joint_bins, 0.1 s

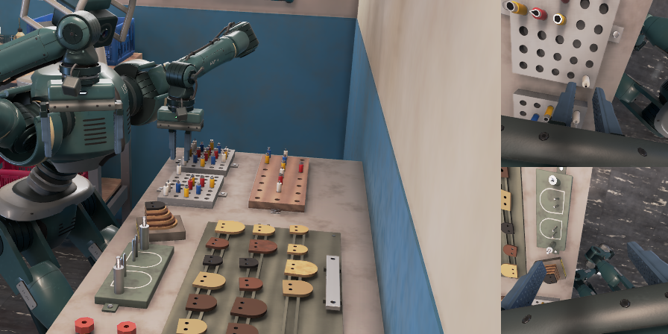R joints 151 60 -122 86 -63 114 -112, 397 -398 247, 0 0 -100, -71 -71 0, 110. L joints 125 36 -101 135 119 -79 25, 267 100 71, -1 0 -100, -92 -38 1, 24. Torso joints 256. Base. Camera 1211 -1290 640, -44 83 -33, 88 48 4

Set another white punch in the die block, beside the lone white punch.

128 128 128 128 128 128 128 255 128 138 128 126 128 121 118 56 128 128 128 128
